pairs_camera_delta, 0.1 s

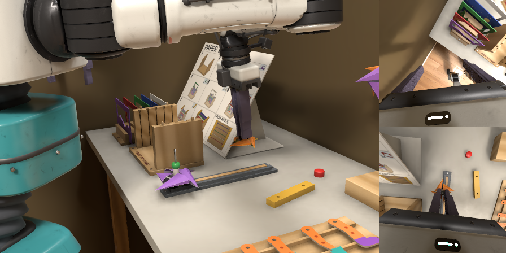R 129 12 981, 15 93 34, 33 27 -90, 13. L -354 -139 1216, 4 95 29, 91 9 -41, 128. Base. Camera 416, -4 -95 -30

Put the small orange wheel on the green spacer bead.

R: position x=-47 y=-5 z=-27 rotation rx=-0.2 ry=+6.7 rz=+2.7 grip=-4 | L: position x=+0 y=+0 z=+0 rotation rx=+0.1 ry=+0.0 rz=+0.0 | base forward=+0 left=+0 turn_left=+0.0
